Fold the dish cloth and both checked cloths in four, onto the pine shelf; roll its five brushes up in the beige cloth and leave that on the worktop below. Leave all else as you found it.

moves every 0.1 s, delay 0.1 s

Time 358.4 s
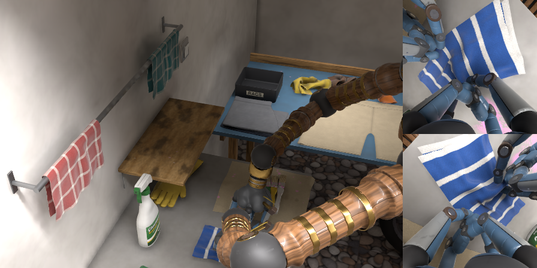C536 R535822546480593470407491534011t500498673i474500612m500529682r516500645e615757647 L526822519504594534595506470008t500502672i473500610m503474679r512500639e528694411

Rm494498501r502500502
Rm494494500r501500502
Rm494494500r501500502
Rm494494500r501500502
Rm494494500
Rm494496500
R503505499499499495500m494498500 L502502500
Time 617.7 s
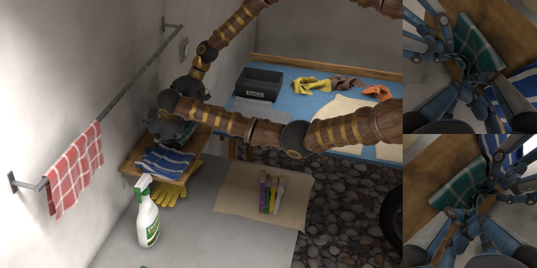C536 R473768638455583466411464530000t500498673i474500610m500516680r517500641e582638655 L464767615485583555589535470022t500510675i473500610m500468679r514500640e570713531

Rt500492502m500506500
hold
hold
Rt500498500m500506500
Rm500506500
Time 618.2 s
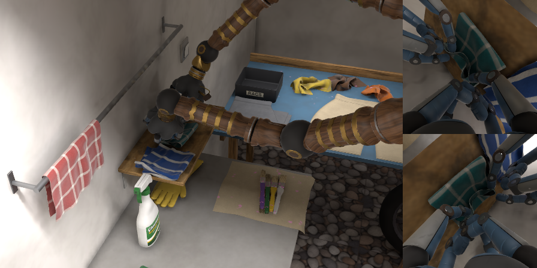C536 R473768638455583466411464530010t500491675i474500610m500521680r517500641e582638655 L464767615485583555589535470022t500510675i473500610m500468679r514500640e570713531

Rm500506500
Rm500506500
Rt500499501m500506500
Rm500506500
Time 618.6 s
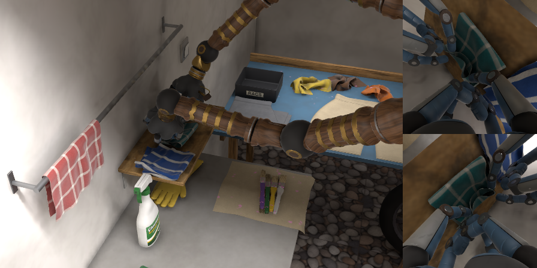C536 R473768638455583466411464530017t500491674i474500610m500527679r517500641e582638655 L464767615485583555589535470022t500510675i473500610m500468679r514500640e570713531

Rm500504500
hold
hold
R498494501 L497495498
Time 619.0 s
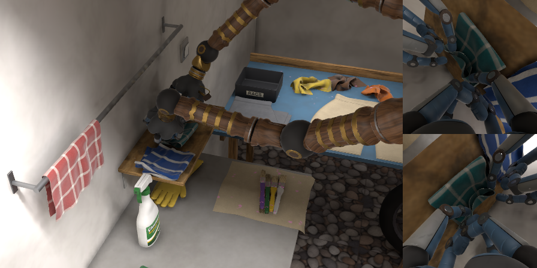C536 R473768638455583466411464530023t500490675i474500610m500532679r517500641e582638655 L464767615485583555589535470022t500510675i473500610m500468679r514500640e570713531

R496490503 L494490497
R497487503 L495487496
R500486501 L498486495
R503483500 L500482495
